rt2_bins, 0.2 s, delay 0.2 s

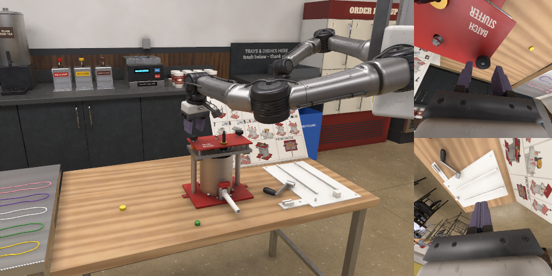R 437 -170 303, -12 24 -96, 44 -86 -27, 0. L 668 263 284, 14 -10 -99, 49 87 -2, 40. Base. Camera 160 1262 631, 39 -86 -33, -91 -42 1

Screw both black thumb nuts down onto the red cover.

0 141 166 129 117 128 99 143 128 127 135 123 135 183 146 128 128 128
